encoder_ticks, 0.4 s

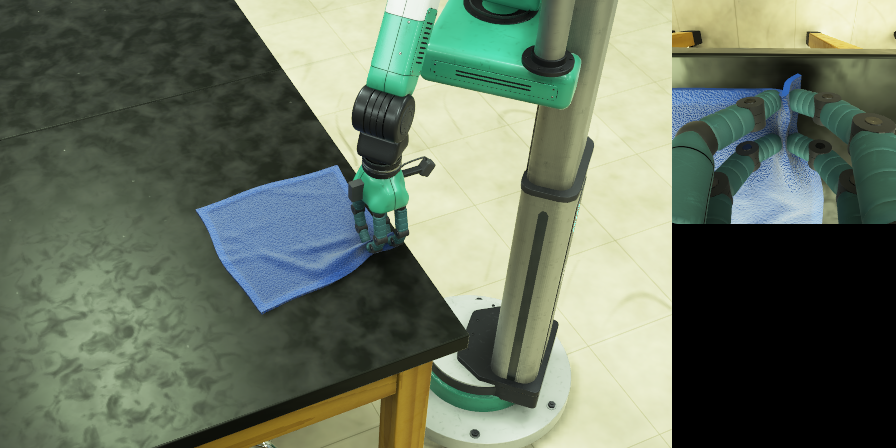R joints -84 50 97 0 34 -53, 115 516 938, 0 0 -100, -73 68 0, 2, tips 18 -8 147, 18 10 146, -18 8 147, -18 -9 147. Torso joints 906. Camera -224 1581 2038, 26 -67 -69, -93 -36 0
1093,2612,3148,2051,2430,1443,2,18,-8,147,18,10,146,-18,8,147,-18,-9,147,906

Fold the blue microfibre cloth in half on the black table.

1167,2495,3245,2162,2422,1278,0,18,8,139,18,-12,136,-18,-14,135,-18,12,136,906
